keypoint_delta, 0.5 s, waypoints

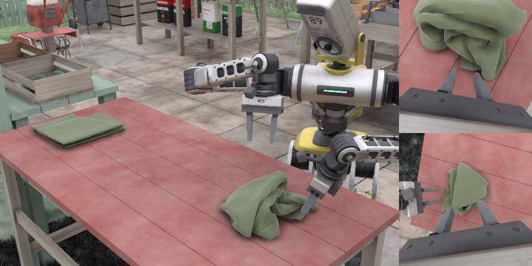R 156 583 1279, -6 97 -25, -94 2 33, 54. L 283 750 1187, -34 92 20, 52 0 86, 39. Base. Camera 1609, -1 40 92, 100 3 0

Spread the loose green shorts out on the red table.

R500500500 L486529520494499498497498496 B500500500
